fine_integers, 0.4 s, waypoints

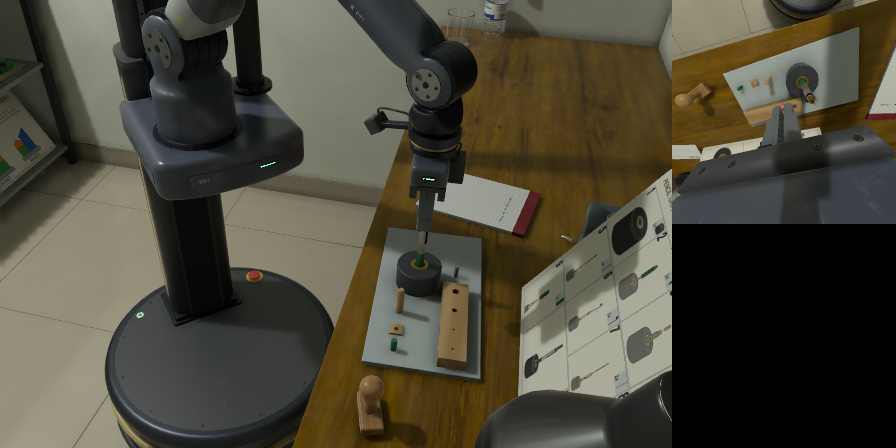R 510 195 169, 1 -1 -100, -78 63 -1, 4. Base. Camera 1078 -259 716, -69 38 -61, 47 88 1
50981,19514,16897,-13458,28315,-138,400,0,0,0

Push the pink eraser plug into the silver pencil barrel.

48419,22774,18454,-13474,28343,-73,0,-13,-4,-1
